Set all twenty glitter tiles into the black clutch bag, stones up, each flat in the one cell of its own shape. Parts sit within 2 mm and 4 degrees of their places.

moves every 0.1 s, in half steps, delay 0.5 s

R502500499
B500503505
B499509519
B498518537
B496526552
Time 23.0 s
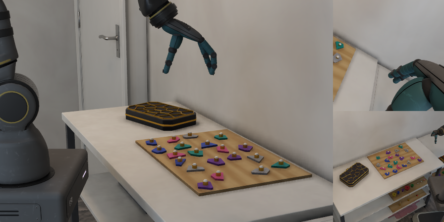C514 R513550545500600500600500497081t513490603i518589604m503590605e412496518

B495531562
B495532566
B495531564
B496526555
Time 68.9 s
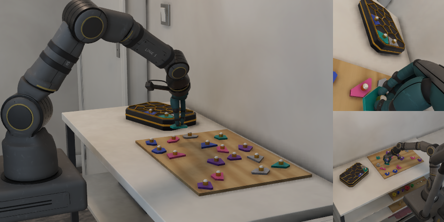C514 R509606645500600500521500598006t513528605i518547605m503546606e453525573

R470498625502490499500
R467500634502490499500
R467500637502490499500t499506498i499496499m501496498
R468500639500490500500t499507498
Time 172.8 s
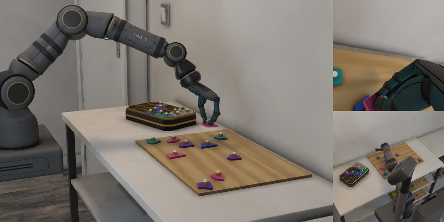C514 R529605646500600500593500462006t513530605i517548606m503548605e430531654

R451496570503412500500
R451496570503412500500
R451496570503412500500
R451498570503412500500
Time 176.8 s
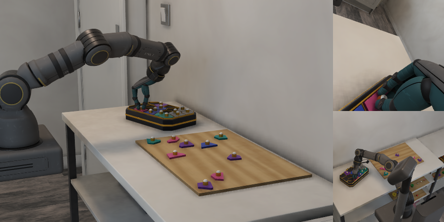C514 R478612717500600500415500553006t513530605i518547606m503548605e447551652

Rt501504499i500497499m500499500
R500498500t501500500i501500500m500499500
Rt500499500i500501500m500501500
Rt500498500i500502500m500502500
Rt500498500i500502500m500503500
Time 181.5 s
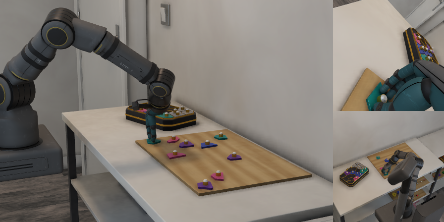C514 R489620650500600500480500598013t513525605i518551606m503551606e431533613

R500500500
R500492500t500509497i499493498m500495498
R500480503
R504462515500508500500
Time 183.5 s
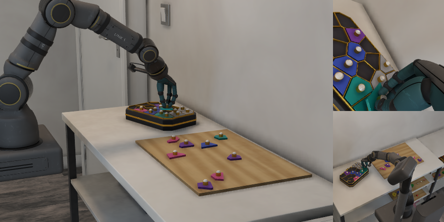C514 R501605699498600500573502569006t513529605i518548606m503546606e424523641

R504508515499510498500
hold
hold
hold
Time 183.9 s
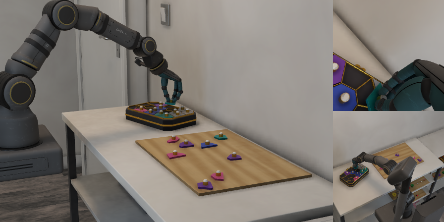C514 R505605719499600501593501538006t513529605i518548606m503546606e422530664

R502498499
hold
R502502499
R503512497500502500500
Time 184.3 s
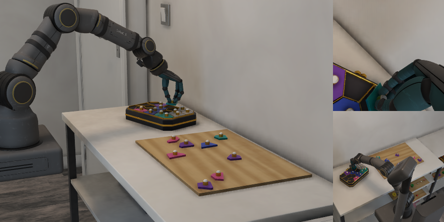C514 R506606721500600500594500533006t513529605i518548606m503546606e422531667

R505520496
R503522497
R502522499500502500500
R502518499
R502514499
R502510499
hold
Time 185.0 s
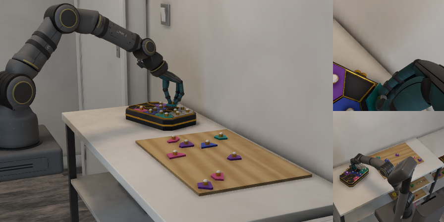C514 R506608720500600500595500533006t513529605i518548606m503546606e423532668

hold
hold
hold
hold
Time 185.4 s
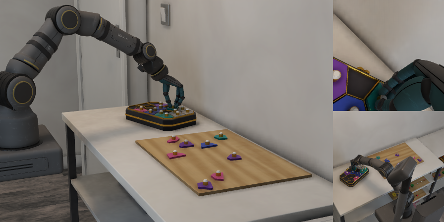C514 R506611720500600500595500532006t513529605i518548606m503546606e423533669

R500500497
hold
hold
Rt500507498i500496499m500498499
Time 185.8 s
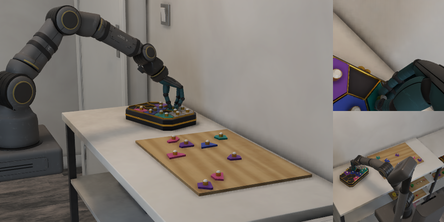C514 R506612720500600500595500532006t513529605i517548605m503546606e423533669

R502498499t500503500i500498500m500499500
Rt500499500i500501500m500501500
Rt500499500m500501500
Rt500498499i500502499m500502499
R500496497t500498500i500503500m500503500
R500484497t500495500i500506500m500506500
R502468496t500496500i500505500m500506500
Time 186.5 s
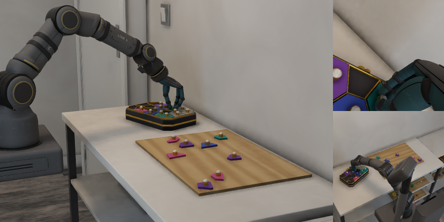C514 R506612720500600500595500532007t512528605i518548606m503547606e423533669

R509458485t500499500i500503500
R517458471
R531470446500502500500
R545482425
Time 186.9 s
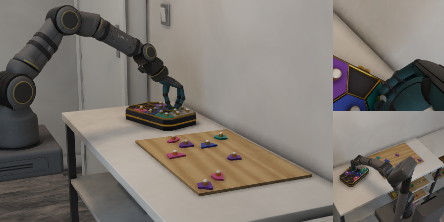C514 R506611720500600500595500532013t512525605i518551606m503550606e423533668

R559492404500504500500m501500500
R566496390500504500500
R571498381500506500500
R573500377500506500500
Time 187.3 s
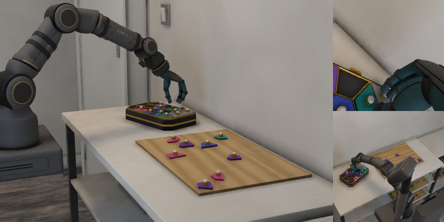C514 R509605716500600500595500532018t512524605i518555606m503554605e423531665

R574500376500506500500
R573502374500506500500
R572516375
R571530378500504500500
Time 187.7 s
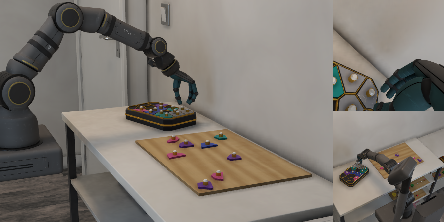C514 R519604700500600500596500530018t512524605i518555606m504555605e428530658

R564540389500504500500
R557540405
R542534428502504499500
R529526451
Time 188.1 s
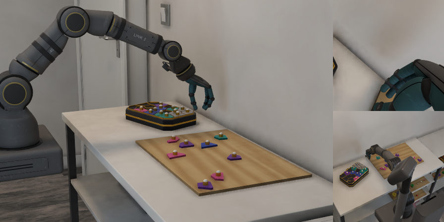C514 R531605680500600500596500526018t512524605i518555606m504555605e435533649

R516516472
hold
hold
hold
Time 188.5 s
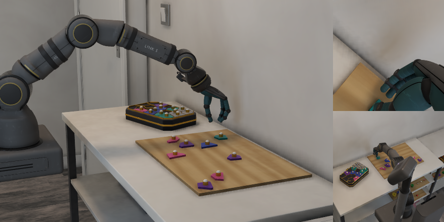C514 R540611663499600500597501525018t512524605i518555606m504555605e442540641

R500500500
hold
hold
hold
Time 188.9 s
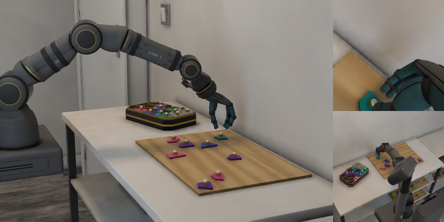C514 R542613660500600500597500524018t512524605i518555606m504555605e444542640

hold
R498512501
R498524501
R498532501
R498530501
R500522500
R500516500
R500510500
hold
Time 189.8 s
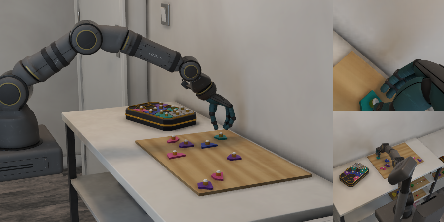C514 R542616660500600500597500524018t512524605i518555606m504555605e445543640

hold
hold
Rt500506500i500494500m500495500
hold
